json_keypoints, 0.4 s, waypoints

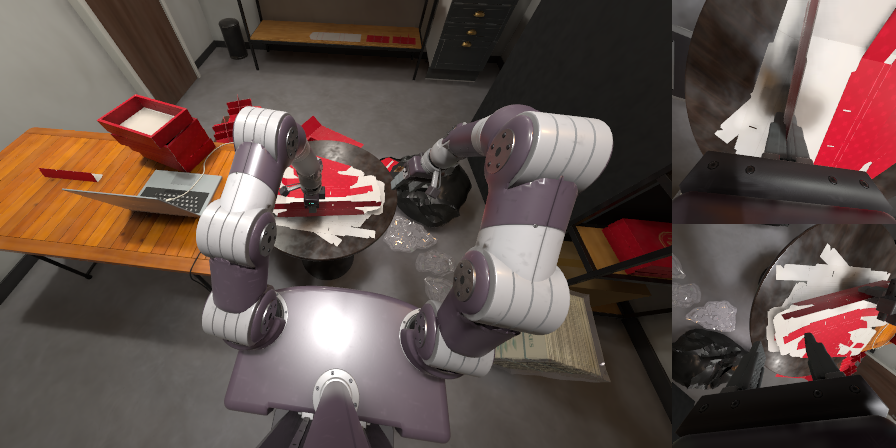R 495 -149 224, 16 33 -93, -22 93 30, 56. L 472 152 79, 3 5 -100, 98 18 4, 5. Camera 10 8 776, 50 6 -86, 12 -99 0
{"right": {"points": [475.8, -189.3, 335.7, 503.7, -184.6, 213.1, 487.3, -113.9, 235.5]}, "left": {"points": [468.4, 145.6, 199.0, 484.4, 154.0, 79.7, 460.1, 149.6, 78.7]}}

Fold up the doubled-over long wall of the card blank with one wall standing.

{"right": {"points": [475.8, -189.4, 335.7, 503.7, -184.8, 213.0, 487.3, -114.0, 235.5]}, "left": {"points": [466.3, 157.1, 187.0, 483.7, 159.6, 67.6, 459.9, 154.9, 66.5]}}
